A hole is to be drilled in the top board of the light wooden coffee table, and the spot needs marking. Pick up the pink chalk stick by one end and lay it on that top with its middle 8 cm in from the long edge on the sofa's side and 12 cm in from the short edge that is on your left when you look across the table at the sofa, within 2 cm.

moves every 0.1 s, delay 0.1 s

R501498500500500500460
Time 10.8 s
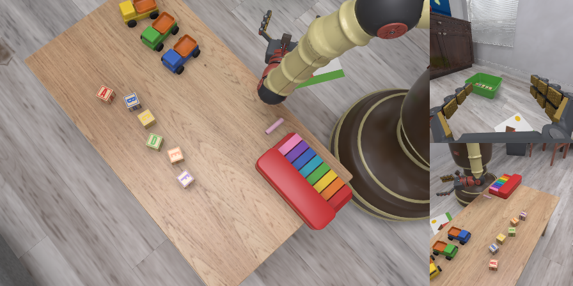C575 R558749412528517594596488474132e575638345

R501498500499499498460
R501498499497496495460
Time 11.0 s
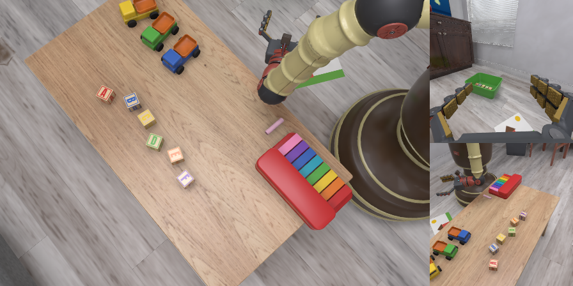C575 R558749412528517594596488474132e575638345

R501497498494494491500
R500496496492492488500
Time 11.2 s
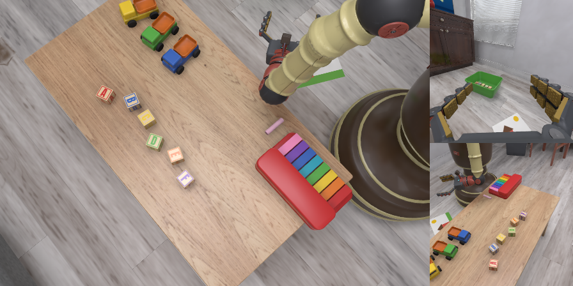C575 R559750411526519595596482477130e575637345

R499495495491491487460
R500496495491490487460
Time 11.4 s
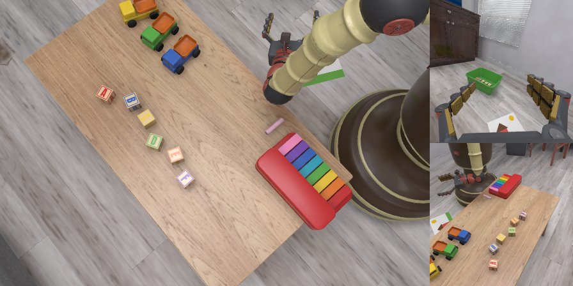C575 R558749411522522595595472485116e575634344

R500496494490490487460
R500496493489490487460
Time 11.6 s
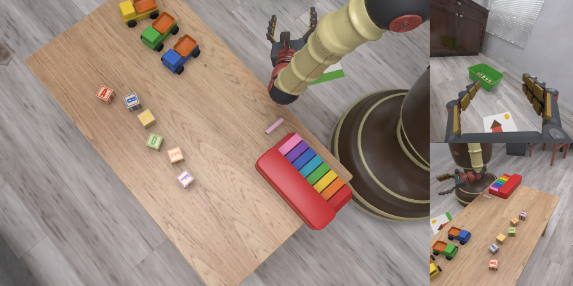C575 R558748410517526595593463494098e576630343

R500495492489490487460
R500496492489490487460
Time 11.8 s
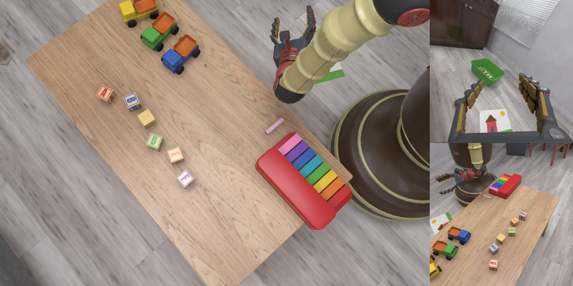C575 R558748408513532594588454504083e577625343

R500496492489491487460
R500496492489491487465
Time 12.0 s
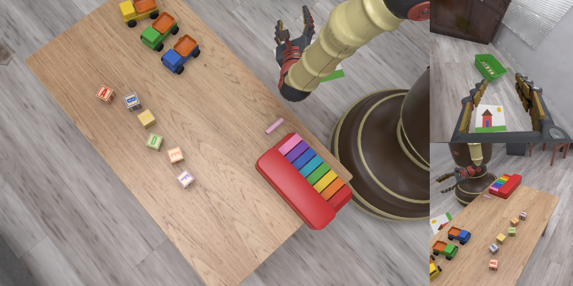C575 R558748406510538592583446514066e578620342

R500496491488490487500
R500496490488490487500
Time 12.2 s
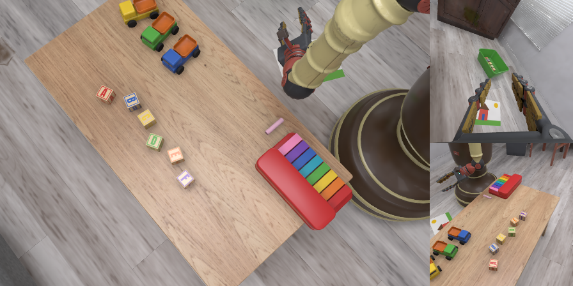C575 R558747404507545589576440524048e579615342

R500496489488491488500
R500497489487491488500
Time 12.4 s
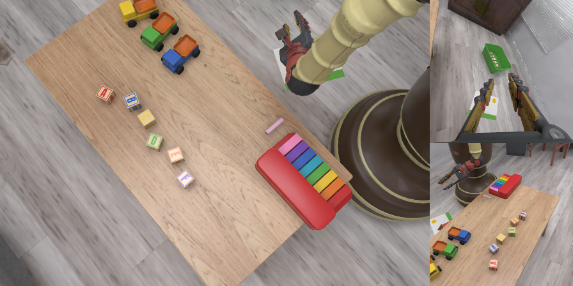C575 R558747402505551586568435535036e581610343

R501497488487491488500
R500497487487490489500
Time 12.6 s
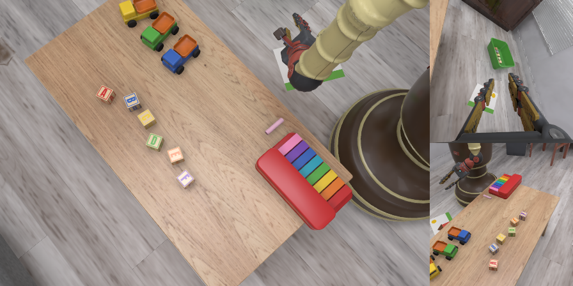C575 R557746400505559581560433545036e582606343

R500497486487490489500
R500497486486490489500
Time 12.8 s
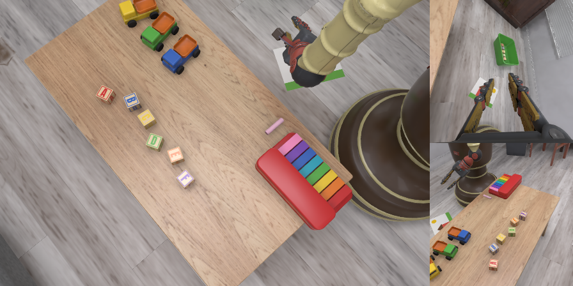C575 R557746397504565576550433555036e584601344

R500498485486490489500
R500499484486490490500
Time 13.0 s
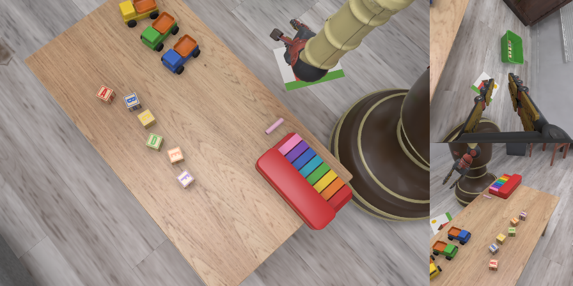C575 R557746394504572569541435565036e586597344

R500498483486490491500
R500498481485490491500
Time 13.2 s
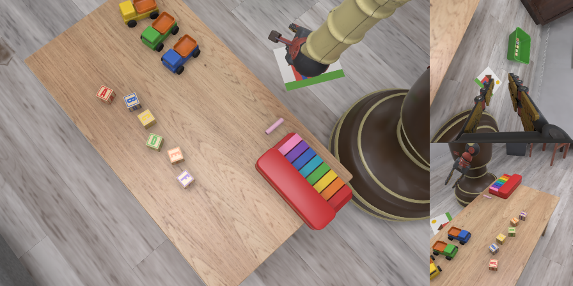C575 R557746390505578562531439573036e587593345

R500500479485489492500
R499500478485489493500
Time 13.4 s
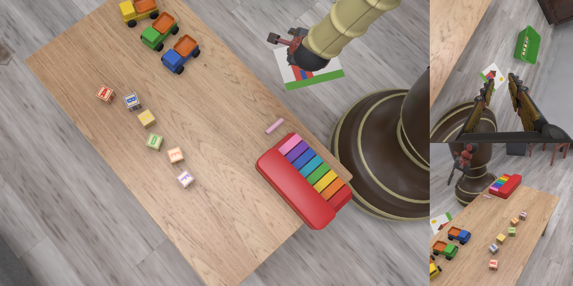C575 R557746386506584554521446581036e589590346

R500501477485488494500
R499502475485487496500
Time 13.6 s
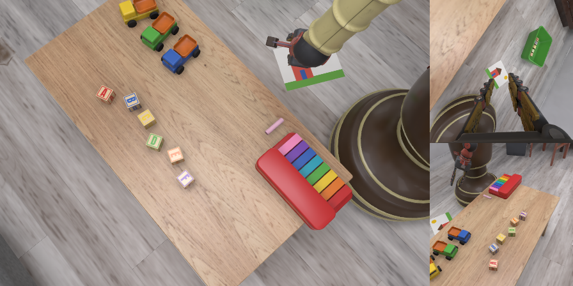C575 R557747382506589546512454588036e590587347

R499503473485487498500
R499504472485487500500
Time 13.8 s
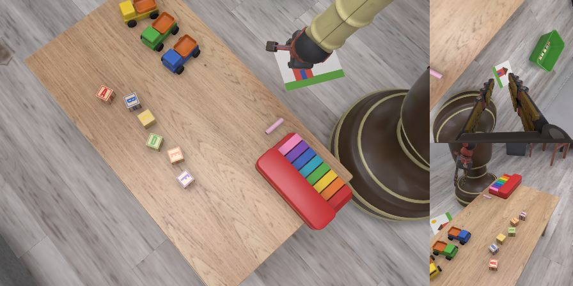C575 R556747376504593537502463593036e591585348

R499506472485486502500
R500507472486485504500
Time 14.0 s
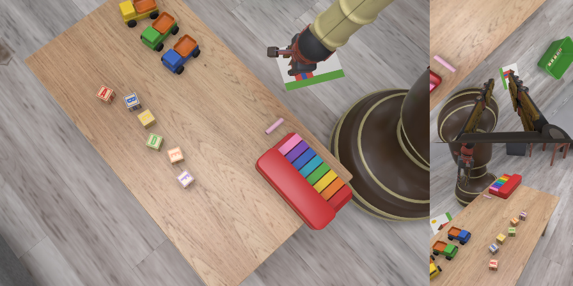C575 R556749370501596528493472596036e592584348

R499508472488485506500
R499509473489486508500
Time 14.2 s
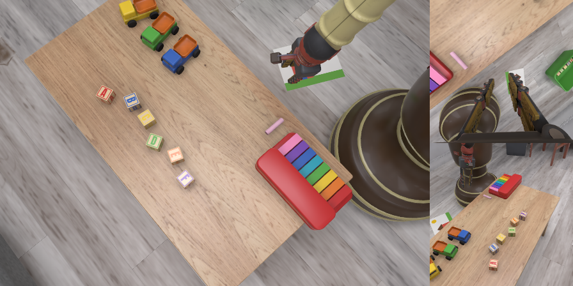C575 R555750364495598518483481597036e592583349

R499509476490487509500
R501508481492489508500
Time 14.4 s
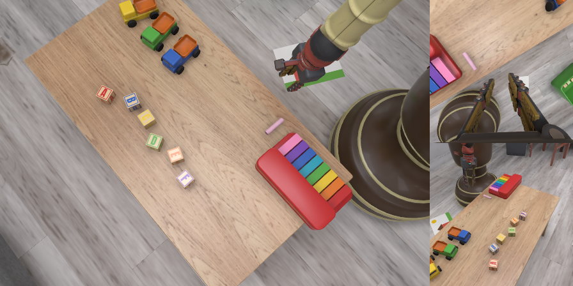C575 R554752359488599511474487596036e593583349

R502508484493491507500
R502508486494491507500
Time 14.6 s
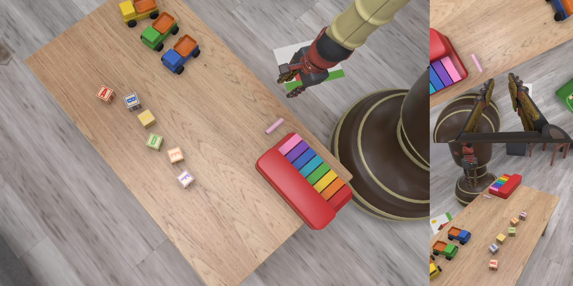C575 R554754355483598504467490594036e596585349

R501509486494491507500
R501509486495490508500
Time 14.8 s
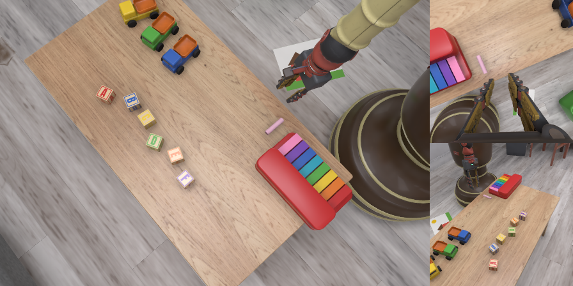C575 R554756352478597499462492592036e601588350

R500512485494489509500
R500514484494487511500
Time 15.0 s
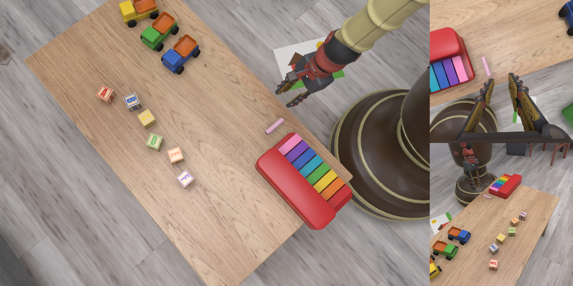C575 R554759349473596494455493589036e606592350

R500517485494486512500
R501518486494486513500
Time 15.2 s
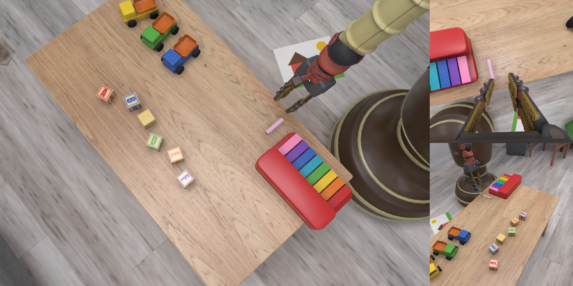C575 R554762346467593486447493585036e612597350

R501517489495487512500
R501516491497489509500
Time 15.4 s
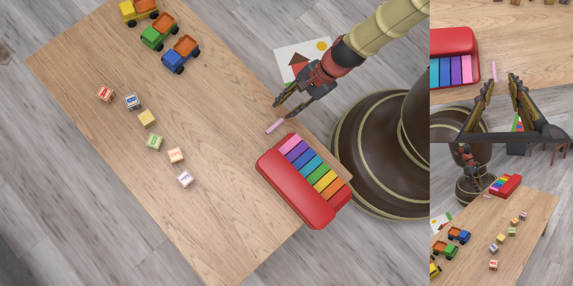C575 R554766343460589479440492579036e617604351

R500513495498493506500
R501510497
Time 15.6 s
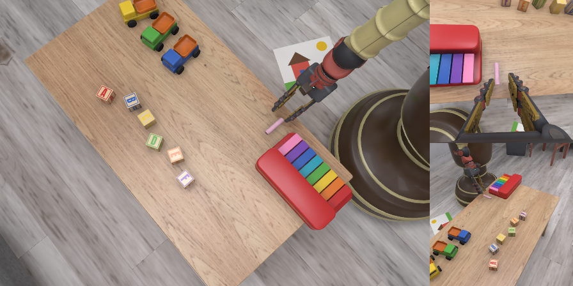C575 R553770341457587474434490575036e619610353

R501505499
hold
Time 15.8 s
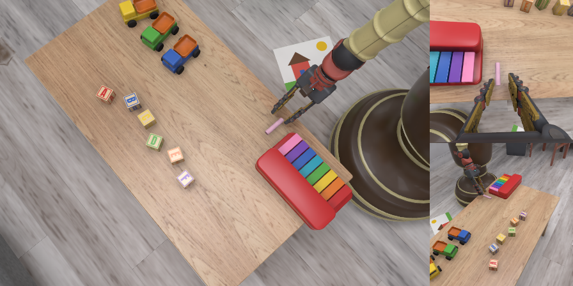C575 R553772341456586473434490574036e619613353

hold
hold
hold
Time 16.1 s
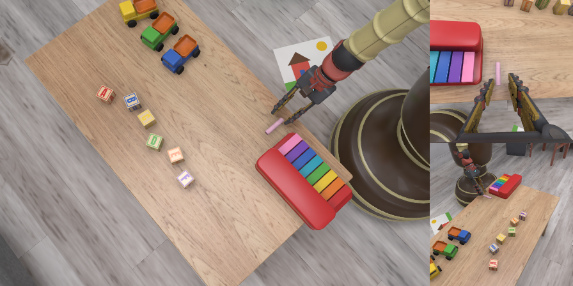C575 R554772341456586473434490574036e619614353

hold
R501497499
hold
R501497500
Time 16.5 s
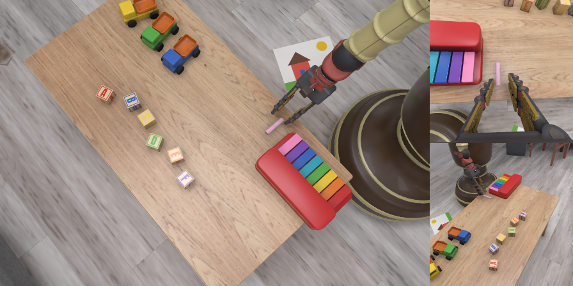C575 R554772341456586473434490574036e619614353

hold
hold
hold
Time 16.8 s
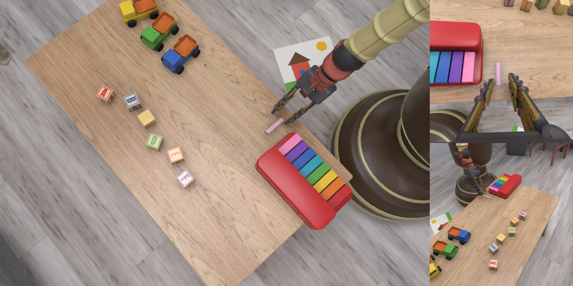C575 R554772341456586473434490574036e619613353

R501499499
R501501497
R500502496
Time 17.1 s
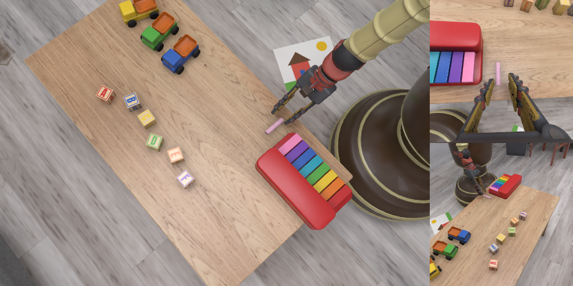C575 R554772341456586473434490574036e619614353

R500503496
R500503497
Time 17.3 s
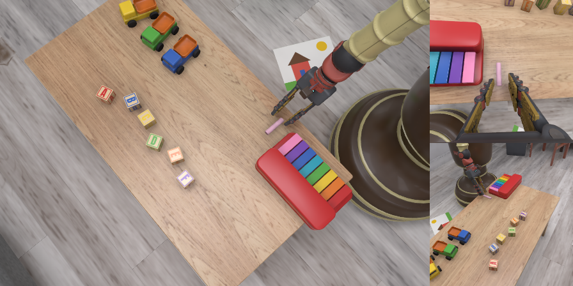C575 R554772340456586473434490574036e619614352

R501503497
R501503498
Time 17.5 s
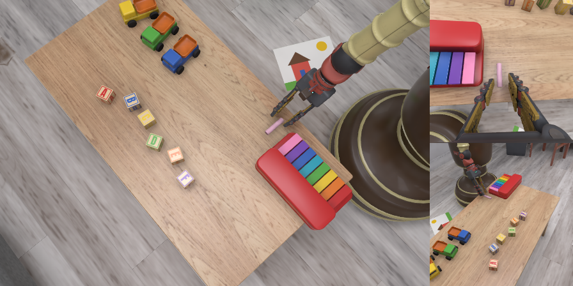C575 R553773339456586473434490574036e619615352

R501504498e495506500
R501504499e494505501
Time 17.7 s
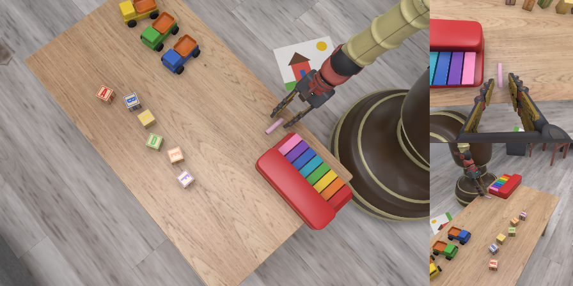C575 R553774339456586473434490574036e618616352

R500503499e494505501
R501503500e494505501
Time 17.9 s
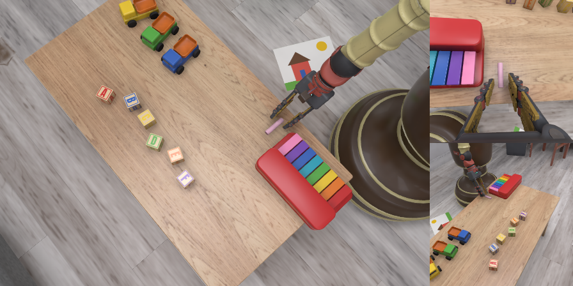C575 R553776339456586473434490574036e617617352

R501503500e496505500
R501503500
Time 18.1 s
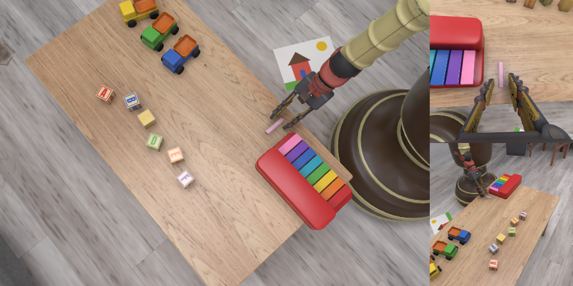C575 R553777339456586473434490574036e617618352

R501503499
R500502500
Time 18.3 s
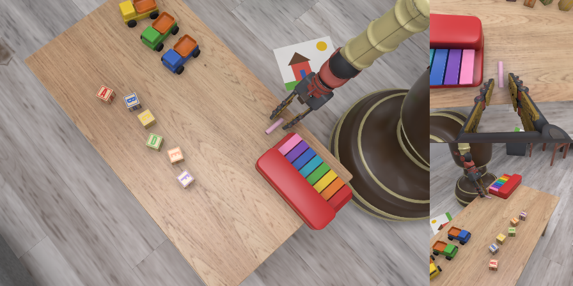C575 R553778339456586473434490574036e616619352

R501498500
hold
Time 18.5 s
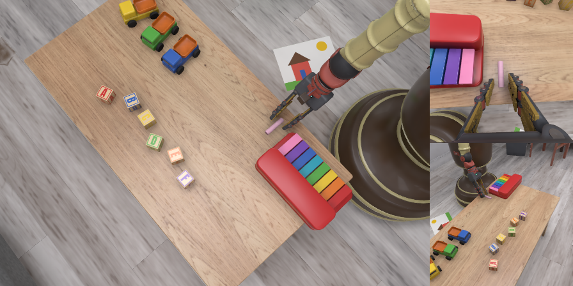C575 R553778339456586473434489574036e616619352

hold
hold
